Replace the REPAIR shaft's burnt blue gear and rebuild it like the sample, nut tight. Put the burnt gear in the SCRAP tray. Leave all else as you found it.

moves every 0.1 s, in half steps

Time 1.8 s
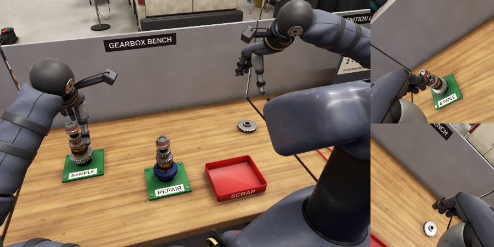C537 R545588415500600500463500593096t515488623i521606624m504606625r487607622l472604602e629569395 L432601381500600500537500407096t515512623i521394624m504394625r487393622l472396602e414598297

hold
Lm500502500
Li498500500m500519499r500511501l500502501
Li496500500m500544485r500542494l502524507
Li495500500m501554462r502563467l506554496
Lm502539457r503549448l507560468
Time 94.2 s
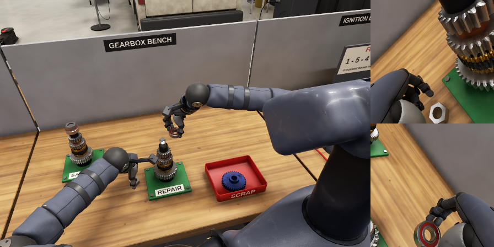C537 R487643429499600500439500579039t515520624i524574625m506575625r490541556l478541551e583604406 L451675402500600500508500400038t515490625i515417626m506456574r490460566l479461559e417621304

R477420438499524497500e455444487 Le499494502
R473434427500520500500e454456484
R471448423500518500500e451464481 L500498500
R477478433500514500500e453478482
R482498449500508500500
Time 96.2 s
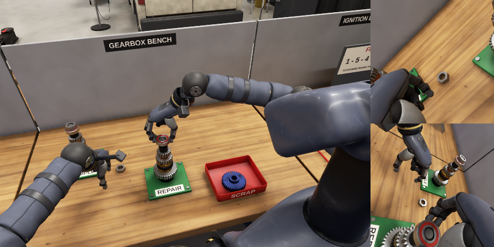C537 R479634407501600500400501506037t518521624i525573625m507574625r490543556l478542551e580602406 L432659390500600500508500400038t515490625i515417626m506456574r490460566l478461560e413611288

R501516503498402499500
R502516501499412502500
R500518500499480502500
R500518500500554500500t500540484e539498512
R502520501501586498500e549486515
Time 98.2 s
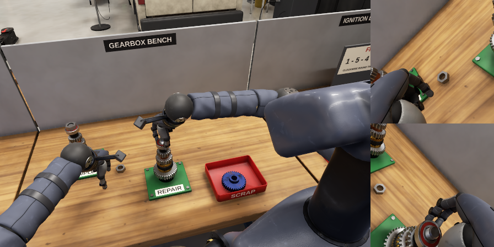C537 R478638407499600501454499589037t515521624i525572625m505574625r490543556l478542551e569600402 L432659390500600500508500400038t515490625i515417626m506456574r490460566l478461560e413611288

hold
hold
R501510503t504522495i498489498m501490498 L502490522t500496500i499505500
R501504503t499500500i500499500m500500501 L503484545
R501504503t498498500i500501500m500501500 L503502574t500496500i500504500
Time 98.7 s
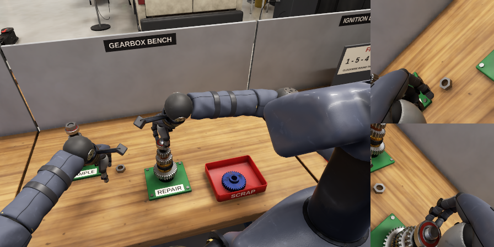C537 R479638407500600501455499589040t517519624i525574625m504574625r490543556l478542551e569600402 L432658396500600500508500400033t515487625i514421626m506456574r490460566l478461560e413612292

Rt499498500i500502500m500503500 L505528596i501504500
Rt499498500i500503500m500504500 L507550597t501486498i502516498m500500498r500500498l501499498
Rt499492499i500508500m500508500r500499502l500499501 L507564585t500497499i500504499m500500501r500500501l501500500
Rt499487499i499511500m501511500r500497503l501497503 L504566556t500502500i499495500r500500501
R503496499t499491500i499507500m502507500r500498506l500499504 L502556530l500500501
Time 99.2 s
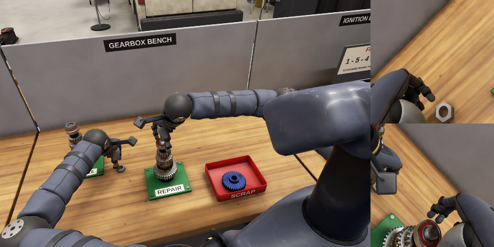C537 R479639407500600500455500589062t515508624i524584625m505585625r490540558l478540553e569600402 L434672417500600500508500400027t515482624i515425625m506456574r490460566l479461560e420619314

R512484504498498504500t500497500r500499504l500499503 L501534512
R526470511496494507500i500501500r500500503l501499505
R551458523491486513500t500502500r500500502e575494524 L500500500
R572456534488478518500r500500502l501500504e609506529
R581468534485476524500r500500502l500500502e624520523
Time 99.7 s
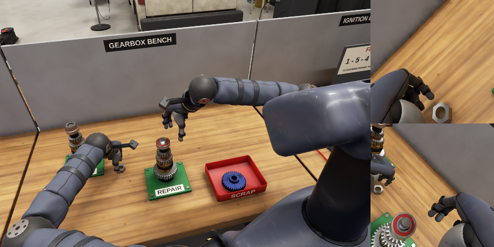C537 R490629413489599493445500583063t515508624i524586625m506586625r490540564l479539559e584600407 L434675418500600500508500400030t515484624i515423625m506456575r490460566l479461560e421621315

R580488529483476523500r500500502
R577504525482474522500r500500502
R577512525480474521500
R582508528480474521500
R586500530481476519500
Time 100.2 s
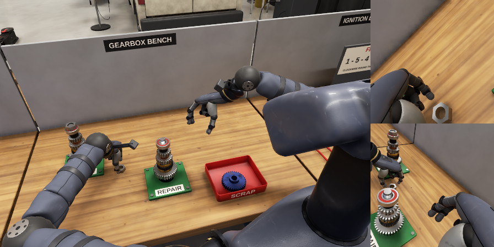C537 R509630418475593474428500570063t515508624i524586625m506586625r490540566l479539560e616611406 L434675418500600500508500400030t515484624i515423625m506456575r490460566l479461560e421621315

R574494526484482514500
R555490520489488508500
R530492512494494503500
R510498503
hold
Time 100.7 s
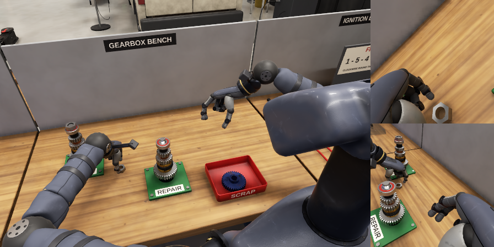C537 R522628422471588463422500562063t515508624i524586625m506586625r490540566l479539560e627614402 L434675418500600500508500400030t515484624i515423625m506456575r490460566l479461560e421621315

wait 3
L501498498
hold
L501498498
Le498494499
hold
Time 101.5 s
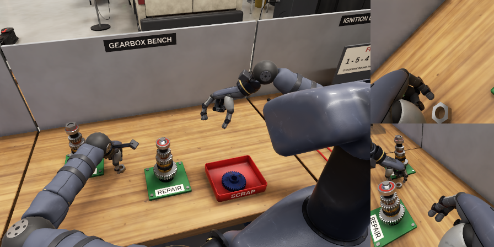C537 R522628422471588463422500562063t515508624i524586625m506586625r490540566l479539560e627614402 L434674418500600500508500400030t515484624i515423625m506456575r490460566l479461560e421621315

hold
L500506500500496500500
L501512503500492500500
L501518503
L500520500
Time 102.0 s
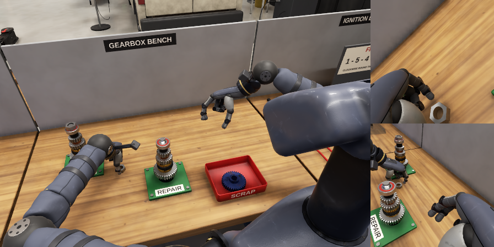C537 R522628422471588463422500562063t515508624i524586625m506586625r490540566l479539560e627614402 L434676418500600500511500401030t515484624i515423625m506456575r490460566l479461560e421621315

L500514500
L500506500
hold
hold
Lt500495500i500504500
L501502498t500487500i500512500
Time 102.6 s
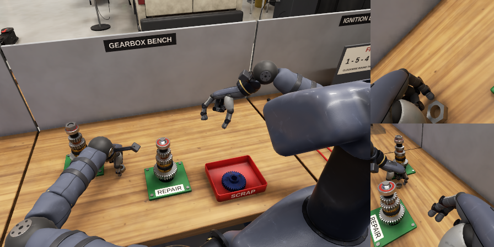C537 R522628422471588463422500562063t515508624i524586625m506586625r490540566l479539560e627614402 L434679418500600500511500401030t515484624i515423625m506456575r490460566l479461560e421622315

Lt500487500i500512500
Lt500499500i500502500
Lt500495498i501506498m500500498r500500499l500500499
Lt501488496i502512496m500500497r500500497l500500497
Lt501483496i502515496m500500497l501500497
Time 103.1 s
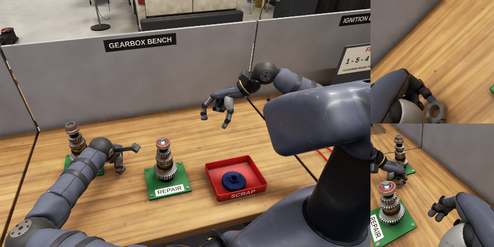C537 R522628422471588463422500562063t515508624i524586625m506586625r490540566l479539560e627614402 L434679418500600500511500401016t515475624i515432625m506456573r490460565l479461558e421622315

L502496501t502484496m500500497r500500497
L505472498500498500500t502484496i502515496m500500497r500500497l501499497
L513446498500494500500m500500497
L526422494500488500500m500500497r500500497l500500498
L541408490500482500500m500500497r500500497l500500498e494462506
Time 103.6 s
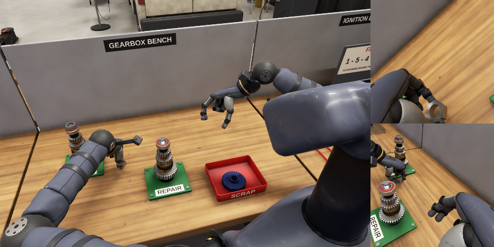C537 R522628422471588463422500562063t515508624i524586625m506586625r490540566l479539560e627614402 L437669417500600500516500401015t515474624i515432625m507456568r490460560l479460554e420619315

L555406486500478500500
L562408486499476502500m500500497r500499498l500499498
L567414486497476501500
L569416485498474499500
L573420482500474500500m500499498r499499499l500499499
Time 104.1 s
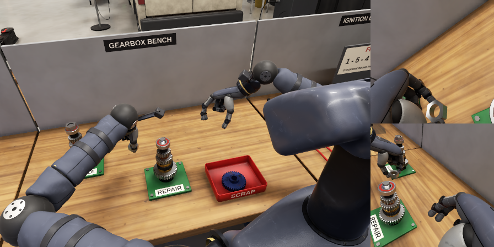C537 R522628422471588463422500562063t515508624i524586625m506586625r490540566l479539560e627614402 L451647414500600500535500406015t515474624i515432625m507456564r490459557l479459552e422610321

L577424482500474500500e522460548
Re504492500 L585430482498478499500
L587442481498480499500r500499499
L575468483498486499500
L558492485497492501500
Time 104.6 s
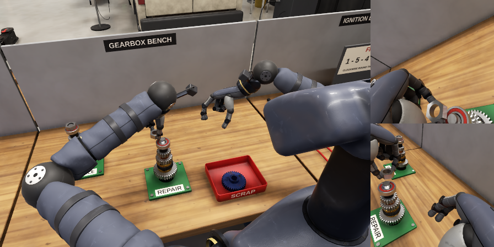C537 R522628422471588463422500562063t515508624i524586625m506586625r490540566l479539560e627613402 L475629408500600501555500417015t515474624i515432625m507455563r490458556l478458551e430601334

L531500494500496500500
L510500498500498500500
hold
hold
L498506499t501480494i503519494
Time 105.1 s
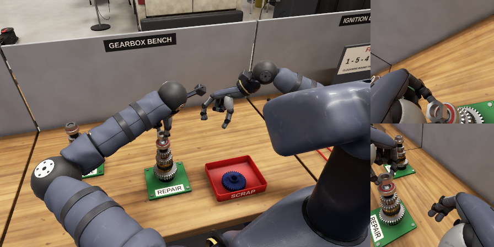C537 R522628422471588463422500562063t515508624i524586625m506586625r490540566l479539560e627613402 L479629407500600500557500418015t515474624i515432625m507455563r490458556l478458551e432601337

L499510497t503468488i505531488m500500501
L499516497t504462483i507537483
L498518499500508500500t505461483i506538482
L500512500500546500500
L500504500500588500500t506461482m500500499
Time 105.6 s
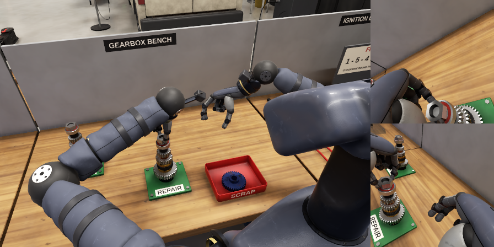C537 R522628422471588463422500562063t515508624i524586625m506586625r490540566l479539560e627613402 L478632407500600500551500414014t515473624i515433625m507455563r490458556l478458551e429603334

L498502499501608498500
L498502499501608498500
L500500500500606500500
L502500501500604500500
L500500500499602497500
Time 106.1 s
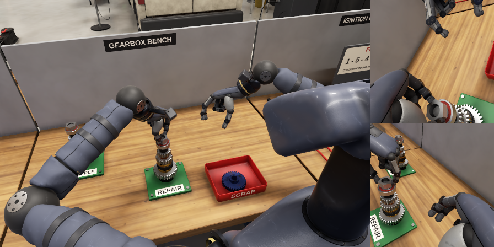C537 R522628422471588463422500562063t515508624i524586625m506586625r490540566l479539560e627613402 L478632407499600500459499409014t517472624i515433625m507455563r490458556l478458551e423609324

L500500500501602498500
L503500499503580499500e521504534
L503500499500540500500t503462483
L503500499500512500500
hold
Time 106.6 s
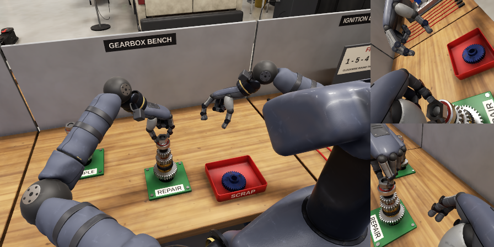C537 R522628422471588463422500562063t515508624i524586625m506586625r490540566l479539560e627613402 L478632407501600500412501452014t516473624i515433625m507455563r490458556l478458551e427610330

hold
L501500498t501479493i504521493
L499500497t501500500i500501500
Lt500502500i500499500
L499502497499500502500t500503500i499498500
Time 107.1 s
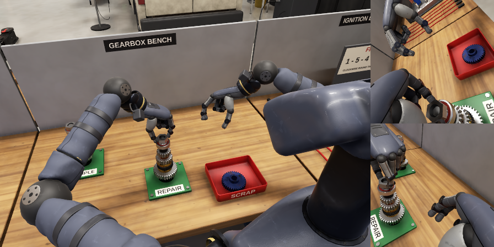C537 R522628422471588463422500562063t515508624i524586625m506586625r490540566l479539560e627613402 L478632407501600500412501452018t516475624i514430625m507455563r490458556l478458551e427610329

L496502498t500503500i500497500
Lt500509500i500493500m500501503r500501502l500501501
L496500498t500512500i501486500m500501507r500503503l501503503
L495500497t499510500i500490500m500502507r500501506l501502505
L491502495t499505500i500497500m500500506r500501504
